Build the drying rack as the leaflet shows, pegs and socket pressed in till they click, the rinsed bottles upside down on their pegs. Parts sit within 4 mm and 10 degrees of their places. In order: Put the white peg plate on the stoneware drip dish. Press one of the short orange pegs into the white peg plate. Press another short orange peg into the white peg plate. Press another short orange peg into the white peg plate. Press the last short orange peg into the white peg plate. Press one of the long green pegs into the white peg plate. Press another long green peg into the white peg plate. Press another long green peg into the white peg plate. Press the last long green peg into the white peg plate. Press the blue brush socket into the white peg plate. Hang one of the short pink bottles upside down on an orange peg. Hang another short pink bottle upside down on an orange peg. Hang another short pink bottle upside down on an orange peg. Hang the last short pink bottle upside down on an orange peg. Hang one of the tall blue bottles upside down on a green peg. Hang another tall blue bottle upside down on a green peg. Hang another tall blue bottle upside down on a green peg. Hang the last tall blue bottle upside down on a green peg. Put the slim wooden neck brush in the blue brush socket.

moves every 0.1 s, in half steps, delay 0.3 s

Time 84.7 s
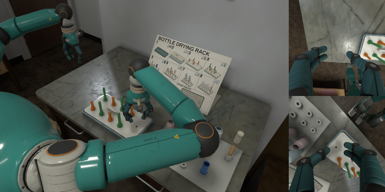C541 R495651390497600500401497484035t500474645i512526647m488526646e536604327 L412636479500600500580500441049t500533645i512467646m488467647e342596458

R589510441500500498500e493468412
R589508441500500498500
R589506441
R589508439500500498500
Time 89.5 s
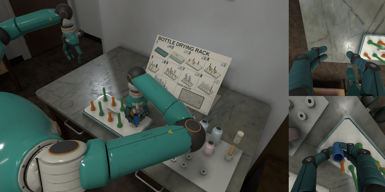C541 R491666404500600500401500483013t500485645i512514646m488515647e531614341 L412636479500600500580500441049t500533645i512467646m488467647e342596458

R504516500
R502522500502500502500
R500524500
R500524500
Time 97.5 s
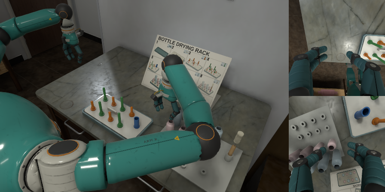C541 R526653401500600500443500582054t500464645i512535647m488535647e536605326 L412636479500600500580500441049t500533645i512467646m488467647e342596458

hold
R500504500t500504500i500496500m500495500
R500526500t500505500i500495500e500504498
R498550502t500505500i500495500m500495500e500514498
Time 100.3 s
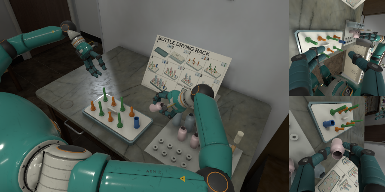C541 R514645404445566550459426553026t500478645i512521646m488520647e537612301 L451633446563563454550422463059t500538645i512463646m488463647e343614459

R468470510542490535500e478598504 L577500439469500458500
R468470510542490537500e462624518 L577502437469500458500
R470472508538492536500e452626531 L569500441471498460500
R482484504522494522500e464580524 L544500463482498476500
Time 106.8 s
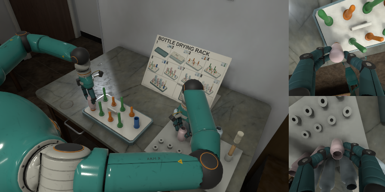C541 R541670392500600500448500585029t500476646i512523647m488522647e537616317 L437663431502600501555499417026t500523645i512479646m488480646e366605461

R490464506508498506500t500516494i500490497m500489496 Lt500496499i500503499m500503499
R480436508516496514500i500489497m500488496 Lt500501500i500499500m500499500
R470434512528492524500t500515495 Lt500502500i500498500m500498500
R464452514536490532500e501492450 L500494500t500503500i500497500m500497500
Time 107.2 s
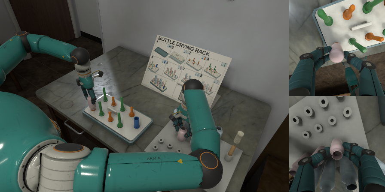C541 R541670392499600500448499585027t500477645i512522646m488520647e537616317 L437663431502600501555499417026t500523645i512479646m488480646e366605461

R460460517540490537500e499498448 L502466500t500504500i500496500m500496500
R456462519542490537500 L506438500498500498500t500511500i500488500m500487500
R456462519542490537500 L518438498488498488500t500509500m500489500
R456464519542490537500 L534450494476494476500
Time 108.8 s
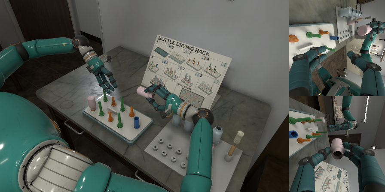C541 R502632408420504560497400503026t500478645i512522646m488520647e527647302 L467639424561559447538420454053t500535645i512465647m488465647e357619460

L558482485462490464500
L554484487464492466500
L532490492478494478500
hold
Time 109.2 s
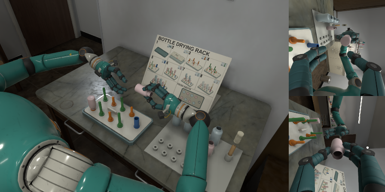C541 R501631408420500560500400500026t500478645i512522646m488520647e526649303 L479633421576523439516403482053t500535645i512465647m488465647e361637455

hold
R498500500
hold
hold
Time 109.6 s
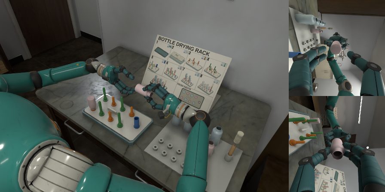C541 R501631408420500560500400500026t500478645i512522646m488520647e526649303 L487630420580500441500400500053t500535645i512465647m488465647e366649448

L518502490498508498500t500495500i500505500m500505500
L536502478498514498500
L540502471i500505500m500505500
L532500474500502500500t500495500i500505500m500505500
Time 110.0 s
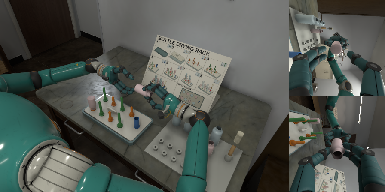C541 R501631408420500560500400500026t500478645i512522646m488520647e526649303 L487630419580500440500400500053t500535645i512465647m488465647e366649448

L518500484t500495500i500505500m500505500
Li500505500m500505500
L500500500500500500500t500496500i500505500m500505500
Lt500496500i500505500m500505500
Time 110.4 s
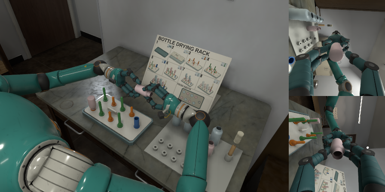C541 R501631408420500560500400500026t500478645i512522646m488520647e526649303 L495630413576499436499400501039t500528645i512472647m488472647e377650446

Lt500496500i500505500m500505500
Lt500496500i500505500m500506500
Lt500498499i500502499m500502499
Lt500492498i500506498m500506498
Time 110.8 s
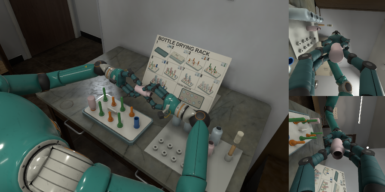C541 R501631408420500560500400500026t500478645i512522646m488520647e526649303 L495630413576499436499400501030t500524645i512477647m488477647e377650446

Rt500511496i500491497m500491497 Lt500487495i500510496m500510496
R500502500t500504499i500497499m500497499 L500500500t500485495i500511496m500512496
R500504500t500499500i500501500m500501500 L500502500t500485495i500512496m500512496
Rt500498500i500502500m500502500 L500504500
R504504496t500497500i500503500m500503500 L498504504
R524504482t500496500i500504500m500504500 L484504514508504506500
R546502465498500498500t500488500i500512500m500514500e508482478 L468502526520508514500
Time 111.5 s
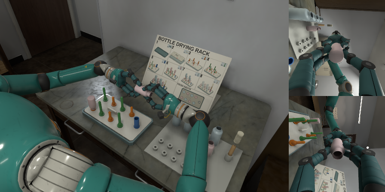C541 R501631408420500560500400500029t500476645i512523646m488522647e526649303 L495631413576499436499400501026t500522645i512479646m488479646e377650446

R554504461488502490500t500490500i500510500m500512500e518460470 L464500528532512520500
R554510465478506480500e524444466 L466502526540516523500
R552514471468508472500t500497500m500503500e528428470 L466502526542516527500
R552516473460510469500 L466502526544516529500
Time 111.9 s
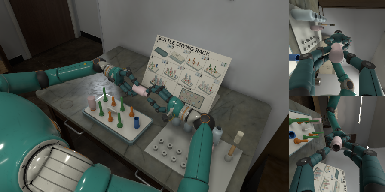C541 R506632404420501560500400501039t500471645i512528647m488527647e526648300 L491631416574507434503400494026t500522645i512479646m488479646e374646449

R550516475458510467500 L468502526544516527500
R550518477460510467500 L468502526544516527500
R550518477460512465500 L468502524544516527500
R548520477458512465500 L468502524544516527500
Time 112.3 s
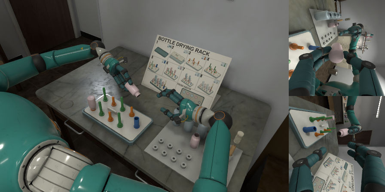C541 R519637397429535561478406528054t500464645i512535646m488535647e533629293 L482633423560546434521412457026t500522645i512479646m488479646e375623458

R548520477458512467500 L468504522542516527500
R548520479458512467500 L468504522542516527500
R548522479458510467500 L468504522544516527500
R548522479458510465500 L470504522544516527500
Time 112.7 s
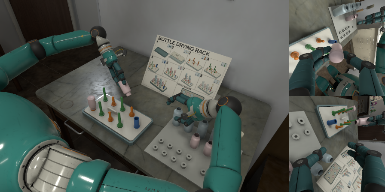C541 R531642392448569550460428557054t500464645i512535646m488535647e536615294 L475635429540576449530437428026t500522645i512479646m488479646e379609459

R546524479458512465500 L470504520544516527500
R546524479460512467500 L470508518542516527500
R548524479458512467500 L474516516536514524500
R544522481460510469500 L480528512528510518500e518482492
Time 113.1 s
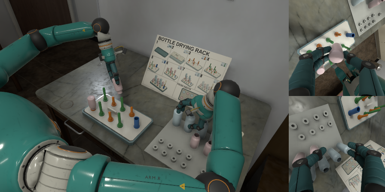C541 R543647387474592528451462579054t500464645i512535646m488535647e537610301 L467636435517595475530471409026t500522645i512479646m488479646e385598458

R526514490476506480500 L488544508516506510500
R508504496492502492500 L496552502
L498536500
L500510500
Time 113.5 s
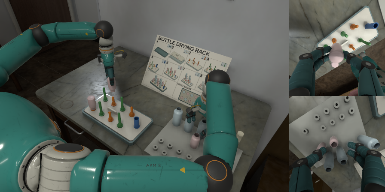C541 R554652382498600501454498589054t500464645i512535646m488535647e537608310 L461641439501600499523499403026t500522645i512479646m488479646e388595456

hold
hold
R498528502t500505500i500495500m500495500 L502514500
R498556504 L506528502500500502500
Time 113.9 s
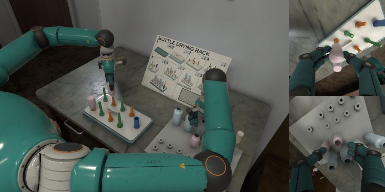C541 R554652382500600500454500589054t500464645i512535646m488535647e537608310 L461647439500600500523500403026t500522645i512479646m488479646e388597456

R498566502t500505500i500495500m500495500 L504540502
R500562500t500505500i500495500m500494500 L502544500
R500550500t500505500i500495500m500494500 L500542500
R500534500t500505500i500495500m500494500 L500536500
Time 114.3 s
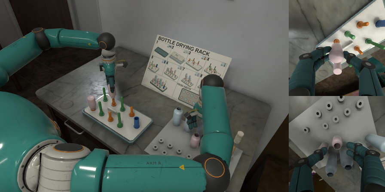C541 R554660383500600500454500589047t500468645i512532647m488532647e537611310 L462652439499600500523500403026t500522645i512479646m488479646e389599456

R500516500t500505500i500495500m500494500 L500528500
Rt500505500i500495500m500494500 L498524500
R500500500t500505500i500495500m500494500 L500514500
Rt500502500i500495500m500494500 L500506500
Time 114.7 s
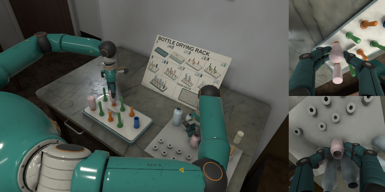C541 R554670383500600500454500589035t500473645i512526647m488525647e537616310 L462660439499600500523500403026t500522645i512479646m488479646e389603456

Rt500503499i500498499m500497499
Rt500509497i500494498m500493497 L500500500
R498494500t500515495i500491497m500490496 Lt500489496i500508498m500509497
R488464506508498506500t500516494i500489497m500489496 Lt500496499i500503499m500503499
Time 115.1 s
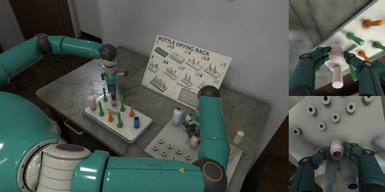C541 R554670383500600500454500589029t500476646i512523647m488521648e537616309 L462663439499600500523500403026t500522645i512479646m488479646e389605456

R474434514518496514500m500488496e504470484 L500498500t500501500i500499500m500499500
R460436521530492524500t500515495i500489497 Lt500502500i500498500m500498500
R448450525538488532500 L500492500t500503500i500497500m500497500
R444460527542488535500 L504460498t500504500i500496500m500496500
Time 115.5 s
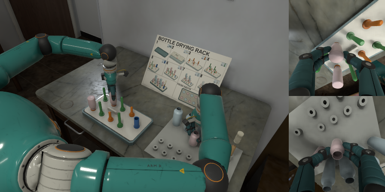C541 R551663384495600506453492588026t500478645i512522646m488521647e537613308 L462663439499600500523500403028t500523645i512478646m488478646e389605457

R442464529544488535500 L506430496498498498500t500511500i500489500m500489500
R442464529544488535500 L510434492484492488500
R440464529542488535500 L516458490468486478500
R440466531542488537500 L520472488458484475500
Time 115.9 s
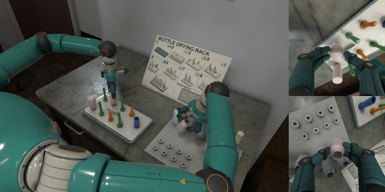C541 R537653390469589534452454575026t500478645i512522646m488521647e537613299 L463655439500600499524499403039t500528645i512473646m488473647e389601456

R440468531542488537500 L524476486456482473500
R440468531542488535500 L526478482456482471500e458532511
R440468531544488535500 L524478482458482471500
R440468531544488535500e480574512 L524478482456482471500
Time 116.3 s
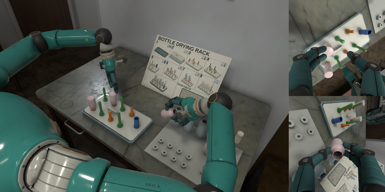C541 R523644397443562554463422551026t500478645i512522646m488521647e535622295 L467647435520594472532467411053t500535645i512466646m488466647e382605459

R440468533542490535500e476576520 L526480480456482471500
R438470533542490535500e468584532 L526482480458482471500
R442474531538488534500e464584538 L524482480458482471500
R466482518524494520500 L526480480456480469500
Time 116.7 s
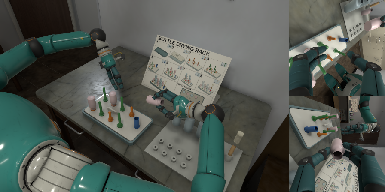C541 R509636404425524562484403519026t500478645i512522646m488521647e531637297 L474641430545573448531433433053t500536645i512466646m488466647e374614460

R488496506508498506500 L526484478456482471500
R498498500 L526480478456482471500
L526482476458482471500
L528482476458482469500
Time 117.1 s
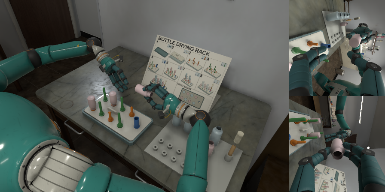C541 R501631408420500560500400500026t500478645i512522646m488521647e526649303 L480636425566541437521409463053t500536645i512466646m488466647e368628458

L526484478460482471500
L516490486474488482500
hold
hold
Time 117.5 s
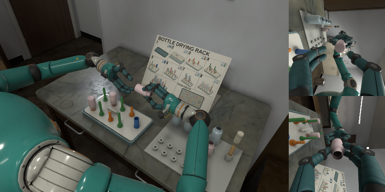C541 R501631408420500560500400500026t500478645i512522646m488521647e526649303 L486631421578508438505400492053t500536645i512466646m488466647e366642453

hold
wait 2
L500502500
hold
hold
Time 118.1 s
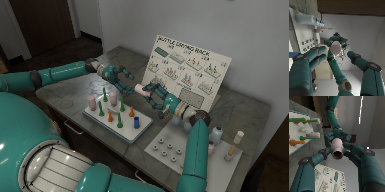C541 R501631408420500560500400500026t500478645i512522646m488521647e526649303 L487630420581500441500400500053t500536645i512466646m488466647e366649449

hold
L516502488498508498500t500495500i500505500m500505500
L534502476498514498500
L538500472i500505500m500505500
L530498474500502500500t500496500i500505500m500505500
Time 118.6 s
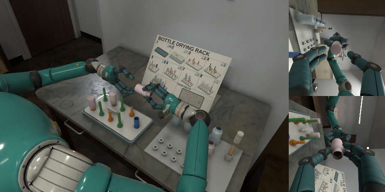C541 R501631408420500560500400500026t500478645i512522646m488521647e526649303 L487630420581500441500400500053t500536645i512466646m488466647e366649449

L516500486t500496500i500505500m500505500
L506500496t500496500i500505500m500505500
L500502500500500500500t500496500i500505500m500505500
L500500500t500496500i500505500m500505500
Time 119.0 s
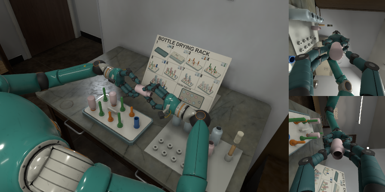C541 R501631408420500560500400500026t500478645i512522646m488521647e526649303 L494630414577498436499400501043t500531645i512471647m488471647e375650447

Lt500496500i500505500m500505500
Lt500496500i500501500m500505500
Lt500501500m500501500
Lt500495499i500505499m500504499
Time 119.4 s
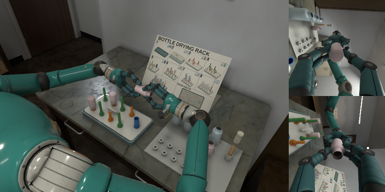C541 R501631408420500560500400500026t500478645i512522646m488521647e526649303 L495630413577498436499400501031t500525645i512477647m488477647e376650447

R500502500t500511496i500491497m500491497 Lt500490497i500509497m500508497
Rt500504499i500497499m500497499 L500502500t500491498i500508498m500507498
R500504500t500499500i500501500m500501500 L500504500t500491497i500508498m500508498
R500506500t500498500i500502500m500502500 L500504500i500508498
R504504498t500497500i500503500m500503500 L496504502t500490497i500509498m500508498
R522502484t500496500i500504500m500504500 L482502508510504506500
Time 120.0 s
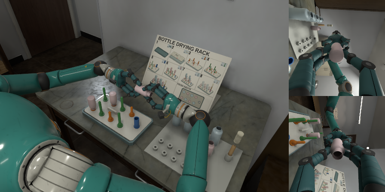C541 R501631408420500560500400500027t500478645i512522646m488521647e526649303 L495630413577498436499400501028t500523645i512478646m488479646e376650447

R542502467t500489500i500512500m500513500 L468500512520508512500
R555504459492500490500t500490500i500510500m500511500 L466500506530512520500
R561508459482500478500t500492500i500507500e526444476 L466502500540516525500t500489496i500509497m500509497
R564512463476500468500e532426480 L466500498544516527500t500490497m500508498
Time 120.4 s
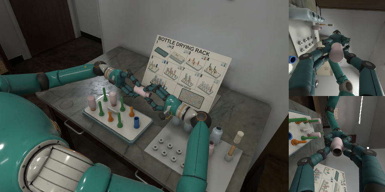C541 R504632406420500560500400500035t500473645i512527647m488525647e526649301 L492631415575504434502400496027t500523645i512478647m488479647e374646450

R564518465470500462500 L468502498544516527500t500489496m500509497
R564518465465500458500 L468502496544516527500t500490497m500508498
R564518467465500458500 L468502494542516527500
R564520467465500458500 L468502496542516527500
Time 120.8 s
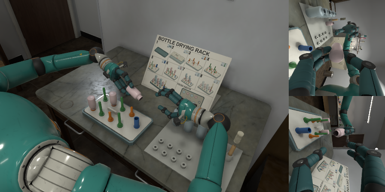C541 R516635398421519559485402511053t500464645i512535647m488535647e530639297 L485633415566533432516406470027t500523645i512479647m488480647e373632456

R564520467465500456500 L468502494544516527500
R564520467465500456500 L468502494544516527500
R562520467465500458500 L468502494542516527500
R562522467465500458500 L468502492544516527500
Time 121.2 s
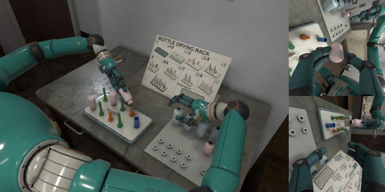C541 R531640391434556550456417535054t500464645i512535647m488535647e535624297 L477634414548566442528426439027t500523645i512479646m488480647e377614459

R562524467465500456500 L470504492544516527500
R562524467465500456500 L470506492544516527500e544440479
R562522467465500456500 L472510490542516527500
R564524467465500456500 L474518492536514524500
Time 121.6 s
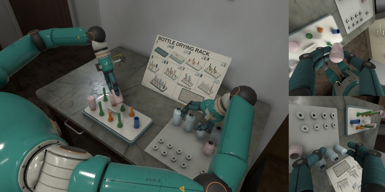C541 R546645383458585532433447553054t500464645i512535647m488535647e537614300 L469636413526590465531458415027t500523645i512479646m488480647e384600458

R558524471469500460500 L478528496528510518500
R534514484482500476500 L488542498516506510500
L496550498
R500500500498500498500 L500534498
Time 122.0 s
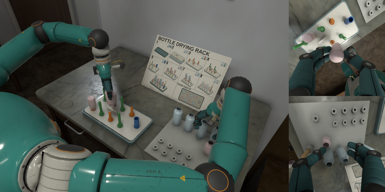C541 R561651376489599508422486561054t500464645i512535647m488535647e537610304 L462639413504600493525492404027t500523645i512479646m488480647e394590453

hold
hold
hold
R500528502t500505500i500495500m500495500 L498514504498500502500
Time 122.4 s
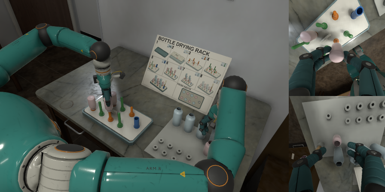C541 R566653373500600500422500562054t500464645i512535647m488535647e537609305 L460648413500600500523500403027t500523645i512479646m488480647e397593452

R502554502 L498528506
R502564500t500505500i500495500m500495500 L500542504500500502500
R500560500t500505500i500495500m500494500e498516494 L502546500
R500550498t500505500i500495500m500494500 L500542500
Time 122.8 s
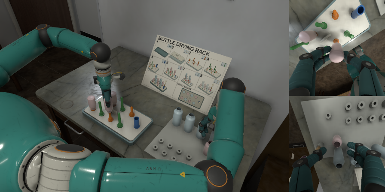C541 R566657373500600500422500562050t500466645i512533647m488533647e537610305 L460650413499600500523500403027t500523645i512479646m488480647e396593453

R500532500t500505500i500495500m500494500 L500534500
R500518500t500505500i500495500m500494500 L500528500
Rt500505500i500495500m500494500 L500524500
Rt500505500i500495500m500494500 L500514500
